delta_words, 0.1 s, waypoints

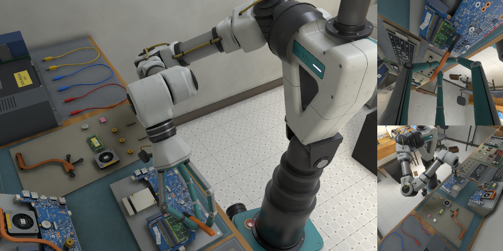R 21 612 355, 35 79 -50, 85 -5 52, 26, tips 0 -9 199, 22 11 200, -21 12 200. Base. Camera 694, 0 68 74, 100 0 0

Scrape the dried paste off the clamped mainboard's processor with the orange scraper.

R right 7 down 5 near 12 tipaway 0 close 15t500510497i500492499m500493499 B500500500
